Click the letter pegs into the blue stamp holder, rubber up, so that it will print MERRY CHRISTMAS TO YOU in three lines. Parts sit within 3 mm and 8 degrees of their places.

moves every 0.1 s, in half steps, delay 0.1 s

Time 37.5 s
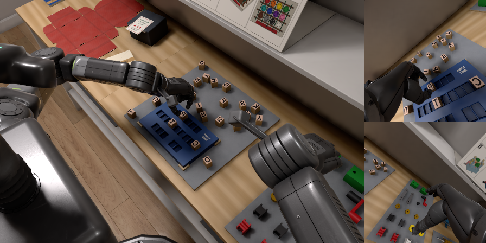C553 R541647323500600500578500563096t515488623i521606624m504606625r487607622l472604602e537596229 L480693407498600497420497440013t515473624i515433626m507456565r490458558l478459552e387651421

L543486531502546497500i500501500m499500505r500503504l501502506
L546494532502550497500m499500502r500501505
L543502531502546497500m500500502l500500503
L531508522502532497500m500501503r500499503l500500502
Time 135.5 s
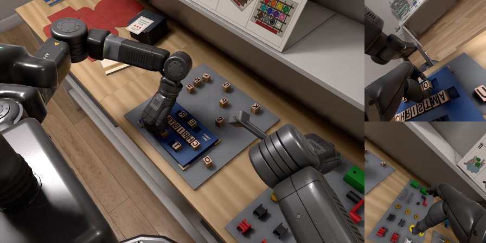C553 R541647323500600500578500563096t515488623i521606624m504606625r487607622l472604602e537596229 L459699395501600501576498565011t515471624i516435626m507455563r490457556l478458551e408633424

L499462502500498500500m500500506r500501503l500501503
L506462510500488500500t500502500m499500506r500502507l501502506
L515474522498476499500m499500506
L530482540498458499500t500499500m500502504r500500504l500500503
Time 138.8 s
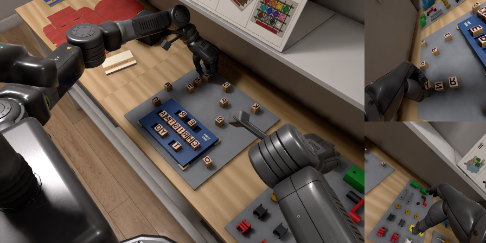C553 R541647323500600500578500563096t515488623i521606624m504606625r487607622l472604602e537596229 L499700449500600500414500551009t515471625i515437626m506457574r490460566l479461559e419636421

L498494499t501490497i502510497m500500497r500500497l500500497
L498476499l501500497
L498456499m500500497r500500497
L495450493500494500500m500500497r500500497l501499497
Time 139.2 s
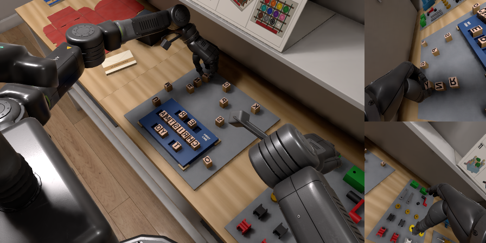C553 R541647323500600500578500563096t515488623i521606624m504606625r487607622l472604602e537596229 L499697449500600500414500551008t515470624i516438626m506457571r490460563l479461557e418634422

L489456483500486500500m500500497e459468516
L479466468500472500500m500500497r500500497
L468472455500458500500m500500497r500500497l500500498
L464480446500452500500e408458513
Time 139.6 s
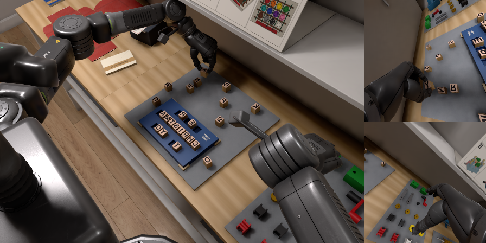C553 R541647323500600500578500563096t515488623i521606624m504606625r487607622l472604602e537596229 L497690445500600501408499539008t515470624i516438626m507457568r490460560l479460554e404628425

L464486441498450499500m500500497r500499497l500500498e419452505
L465494439498450499500
L464496441498448499500
L464498441497448501500m500499498r499499499l500499499
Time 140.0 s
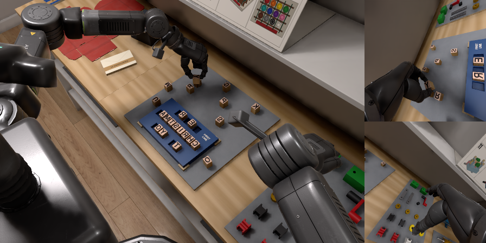C553 R541647323500600500578500563096t515488623i521606624m504606625r487607622l472604602e537596229 L489688434500600501400500505008t515470624i516438626m507456565r490459557l479460552e390619426

L465500439497448501500e461498496
L463502438499448502500e467524498
L463500443500446500500m500499499r500498499l500499499e471536498
L461502442500444500500
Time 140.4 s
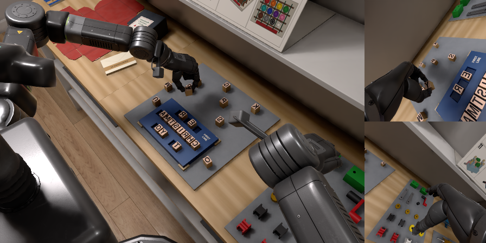C553 R541647323500600500578500563096t515488623i521606624m504606625r487607622l472604602e537596229 L482688422499600500405499469008t515470624i516438626m507455563r490459557l478459551e383621425

L463502443500444500500
L472502455500458500500
L484500471500472500500
L493502487
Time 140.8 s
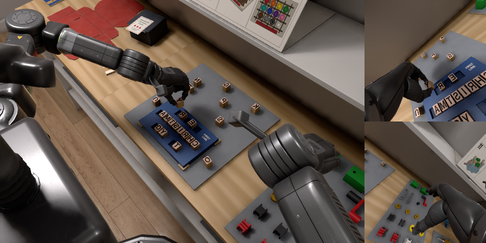C553 R541647323500600500578500563096t515488623i521606624m504606625r487607622l472604602e537596229 L476689412500600500420500440009t515470624i516438626m507455563r490457556l478458551e383624425

L497506494
L498506499
L498504499
hold
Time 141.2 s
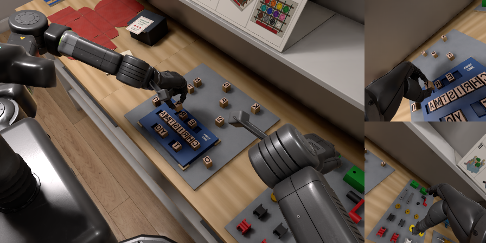C553 R541647323500600500578500563096t515488623i521606624m504606625r487607622l472604602e537596229 L475690411500600500422500437009t515470624i516438626m507455563r490457556l478458551e384625425

hold
L500498500
L500498500500498500500
hold
hold
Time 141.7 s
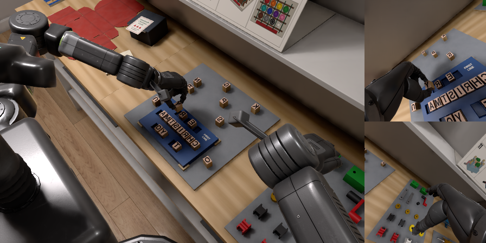C553 R541647323500600500578500563096t515488623i521606624m504606625r487607622l472604602e537596229 L475690411500600499423500436009t515470624i516438626m507455563r490457556l478458551e384625425

hold
L497510498504498497500
L496522500505496496500
L496526500504496497500
L497522501
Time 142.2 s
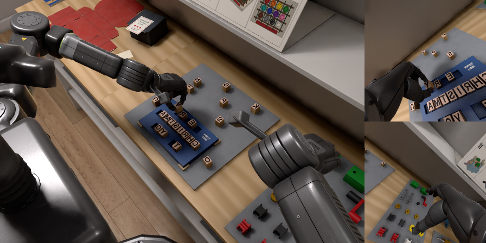C553 R541647323500600500578500563096t515488623i521606624m504606625r487607622l472604602e537596229 L475693411501600501424502435009t515470624i516438626m507455563r490457556l478458551e384627425

L498514499
L498510499
hold
hold
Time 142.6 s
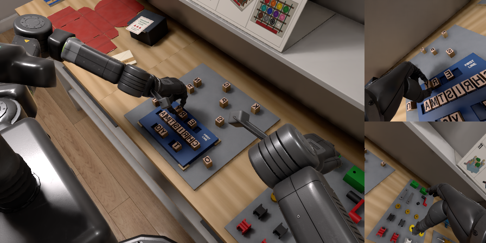C553 R541647323500600500578500563096t515488623i521606624m504606625r487607622l472604602e537596229 L475696411502600502424502435008t515470624i516438626m507455563r490457556l478458551e385628425

hold
L498500499500498500500t502483495i502518494m500501502r500500501l500500501
Lt504471488i505529486r500501502l501501502
L498500499500498500500t505464483i507536480r500500501l500500501
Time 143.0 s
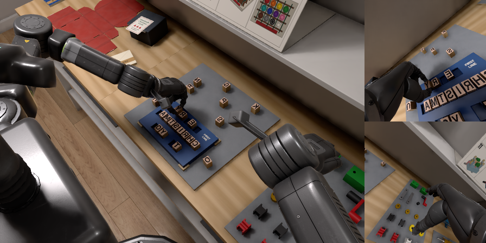C553 R541647323500600500578500563096t515488623i521606624m504606625r487607622l472604602e537596229 L475696411502600502425502434007t515469624i515439625m507455563r490457556l478458551e385628425

L498502499t505464483m500499500
L498506499m500499499r500499499
L498512499l500500499
L497516498r500500499
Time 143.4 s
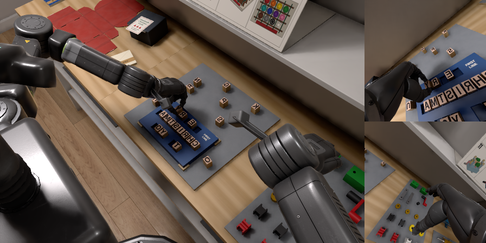C553 R541647323500600500578500563096t515488623i521606624m504606625r487607622l472604602e537596229 L475697411502600502425503434006t516468624i516439625m507455563r490457557l478458552e385629425

L497518498e504504500
L497518501e506498501
L497518501e504502500
hold
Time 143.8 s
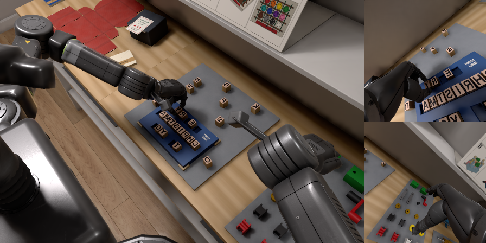C553 R541647323500600500578500563096t515488623i521606624m504606625r487607622l472604602e537596229 L475699411502600502425503434007t516469624i516439625m507455563r490457556l478458551e385628425

hold
L497512501
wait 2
L497506501t502480494i503519493
L498500499t499500500i500501500
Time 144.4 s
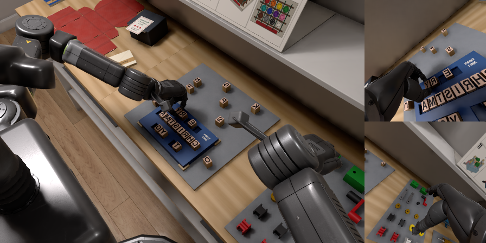C553 R541647323500600500578500563096t515488623i521606624m504606625r487607622l472604602e537596229 L475699411502600502425503434007t516469624i516439625m507455563r490457556l478458551e386628425

Lt500501500i500499500
Lt500501500i500499500
L498500499t500501500i500499500
L500494500t500502500i500498500
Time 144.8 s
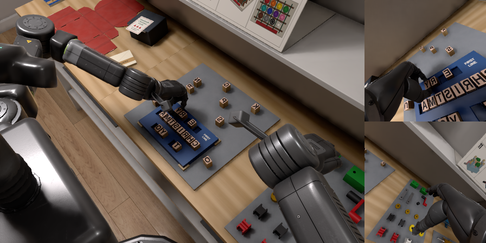C553 R541647323500600500578500563096t515488623i521606624m504606625r487607622l472604602e537596229 L475699411501600502425502434011t515471624i516436626m507455563r490457556l478458551e386629425

L500478500t500504499i500497499
L500462500500498500500t500503499
L502462505500490500500t500502500m500501504r500501502l500501501
L504474514500478500500t500500501i499499501m500502507r500500504l501502505
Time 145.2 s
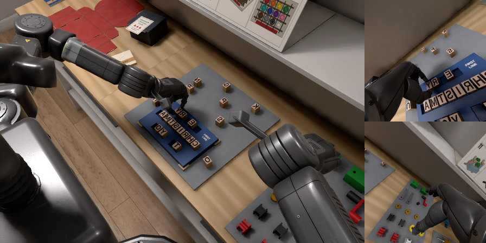C553 R541647323500600500578500563096t515488623i521606624m504606625r487607622l472604602e537596229 L475694411501600502426502433015t515474624i516434625m507455563r490457556l478458551e385627425

L510482524500460500500m500502508r500501504l500501504
L513486535500446500500m500500506r500502506l501501503e548496504
L517490544498430499500m500500502r500502505l500500502e565498502
L519490552500420500500m499500502r500501504e576502499
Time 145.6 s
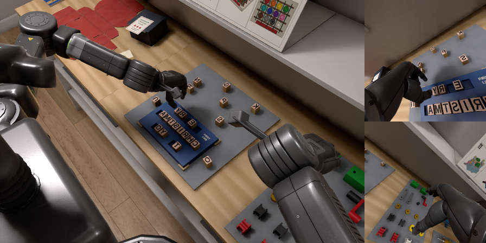C553 R541647323500600500578500563096t515488623i521606624m504606625r487607622l472604602e537596229 L477691417501600502449502414015t515474625i515432626m507457572r490459562l478460555e394626426

L521494553500412500500m499500502l500500502e583508496
L521498553500412500500r500500502e583508491
L521502553497414501500l501500502
L519504552497418501500
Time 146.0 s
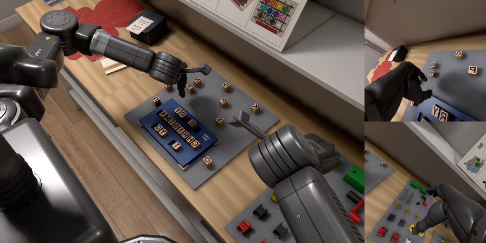C553 R541647323500600500578500563096t515488623i521606624m504606625r487607622l472604602e537596229 L481691428501600501507501400014t515474625i515433626m506457573r490460565l478460557e410628424

L514506544499428502500
L510506535500442500500l500500501
L508506523500462500500
L504510514500476500500
